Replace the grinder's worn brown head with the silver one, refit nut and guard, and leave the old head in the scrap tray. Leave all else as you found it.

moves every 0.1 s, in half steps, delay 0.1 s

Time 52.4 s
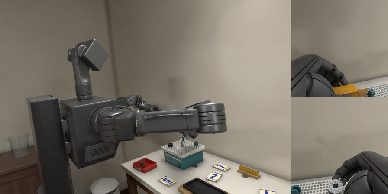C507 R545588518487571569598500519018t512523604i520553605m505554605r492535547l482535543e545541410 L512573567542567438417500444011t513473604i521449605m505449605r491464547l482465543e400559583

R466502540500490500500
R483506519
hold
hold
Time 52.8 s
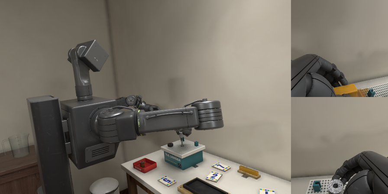C507 R539588525483571568597500524018t512523604i520553605m505554605r492535547l482535543e546541420 L512573567542567438417500444011t513473604i521449605m505449605r491464547l482465543e400560583

hold
hold
R500498498494500494500
R500500498490500490500
R500504498488500491500
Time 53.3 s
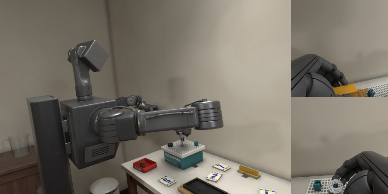C507 R539588526484572567597499524018t512523604i520553605m505554605r492535547l482535543e546541420 L512573567542567438417500444011t513473604i521449605m505449605r491464547l482465543e400560583

R498510496492500492500
R498514496
R498516496
hold
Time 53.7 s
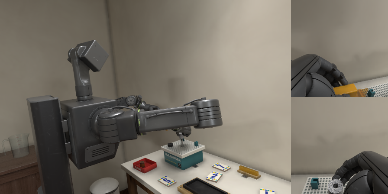C507 R539590525487576564597496524018t512523604i520553605m505554605r492535547l482535543e546541422 L512573567542567438417500444011t513473604i521449605m505449605r491464547l482465543e400560583

R500506498
hold
hold
hold
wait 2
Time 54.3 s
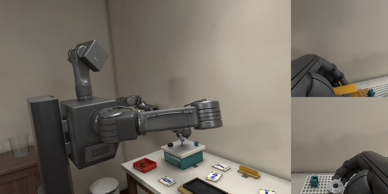C507 R539591525487576563597496524018t512523604i520553605m505554605r492535547l482535543e546541423 L512573567542567438417500444011t513473604i521449605m505449605r491464547l482465543e400560583

hold
R500498496
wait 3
R498512498
R498526498e500510508
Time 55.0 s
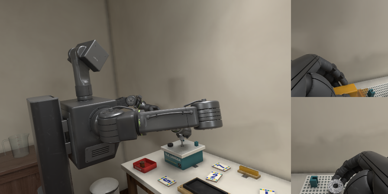C507 R539591525487576564597496524018t512523604i520553605m505554605r492535547l482535543e546541422 L512573567542567438417500444011t513473604i521449605m505449605r491464547l482465543e400560583

R498536498
R500540496
R500536496
R500526496
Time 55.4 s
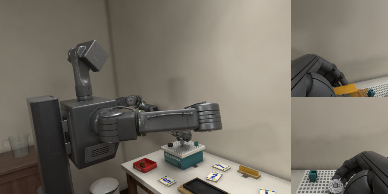C507 R539598525487576563597496524018t512523604i520553605m505554605r492535547l482535543e546545423 L512573567542567438417500444011t513473604i521449605m505449605r491464547l482465543e400560583

R498516498
hold
hold
hold
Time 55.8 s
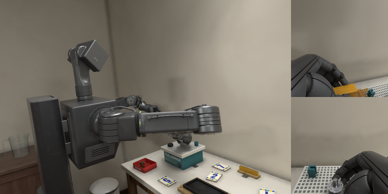C507 R539600525487576564597496524018t513523604i520554605m505554605r492535547l482535543e546546424 L512573567542567438417500444011t513473604i521449605m505449605r491464547l482465543e400560583

Rt500510497i499494498m501496499
R500500498500498500500t500503499i500498499m500499499
R500500498500496500500t500499500i500501500m500501500
R500498496t500499500i500501500
R502480490t500498500i500502500m500502500
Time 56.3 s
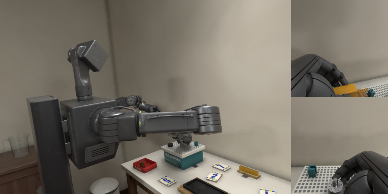C507 R539600525486576563597496526021t513522604i520555605m505556605r492535547l482535543e546546423 L512573567542567438417500444011t513473604i521449605m505449605r491464547l482465543e400560583

R503462482500498500500t500498500i500502500m500503500
R503448480496490496500t500495500i500507500m500506500r500500501l500500501e501456476 Le506502500
R501446484492482492500t500491500i500511500m500510500r500498503l501498502
R500450492487472487500r500499505l500499504
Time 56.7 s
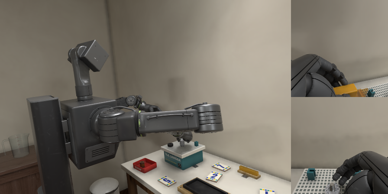C507 R539594523485577562596496528029t513518604i520560605m505560605r492535547l482535543e546541420 L512573567542567438417500444011t513473604i521449605m505449605r491464547l482465543e400560583

R494456498483466483500r500499503l500499503
R486468505481462481500r500500502
R476476507481458481500r500501503l500500503
R468486511481458481500r500500503e493450524
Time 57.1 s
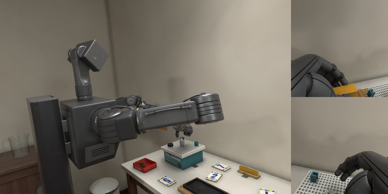C507 R538588523482584552588491546043t513512604i520567605m505567605r492534552l482533547e545533420 L512573567542567438417500444011t513473604i521449605m505449605r491464547l482465543e400560583

R462492512481458481500
R461496514481458479500r500500502
R459498514481458479500r500500501l501500501
R461500514481458479500r500500501
